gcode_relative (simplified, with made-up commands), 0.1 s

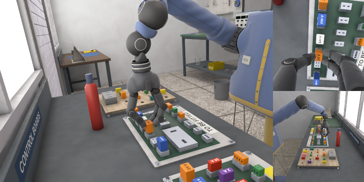R 760 195 1010, -2 0 -100, -100 -8 2, 17, tips 0 -19 175, 15 20 177, -15 20 177. Base. Camera 932 838 1330, -21 -93 -30, -96 25 -11

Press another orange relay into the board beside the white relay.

G91 G1 X-0.2 Y-0.1 Z-4.0 A0.0 B0.0 C0.0 S1.5
